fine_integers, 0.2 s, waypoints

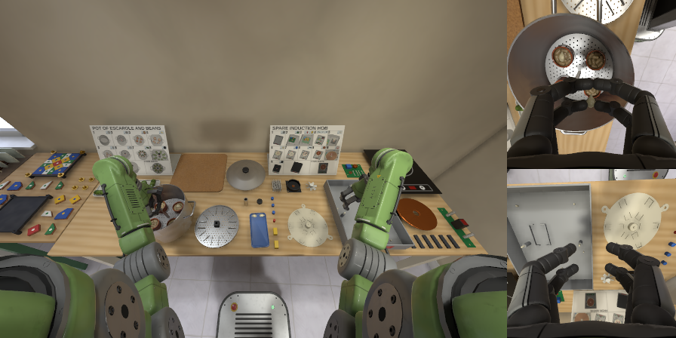R 455 -411 203, 0 0 -100, 0 100 0, 43, tips 18 -30 146, 18 30 146, -18 30 146, -18 -30 146. L 442 410 181, -1 -7 -100, -100 -8 2, 0, tips 19 8 130, 18 -5 130, -18 -13 131, -18 12 131. Base. Head 0 49. Camera 111 0 826, 65 0 -76, 0 -100 0
45504,-41144,20257,-3,31403,14,4322,1842,-2971,14630,1842,2952,14639,-1842,2952,14639,-1842,-2962,14644,44153,40981,18091,22601,-20944,609,0,1874,785,13034,1842,-511,13049,-1842,-1301,13134,-1842,1194,13074,0,0,0,9,8608

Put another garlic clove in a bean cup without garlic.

45506,-41109,20251,-1,31400,8,4360,1842,-3091,14691,1842,2961,14698,-1842,2961,14698,-1842,-2994,14697,44077,44324,16872,24798,-18251,595,68,1874,565,12948,1842,-308,12948,-1842,-855,12875,-1842,817,12874,-14,-58,-1,-21,8605
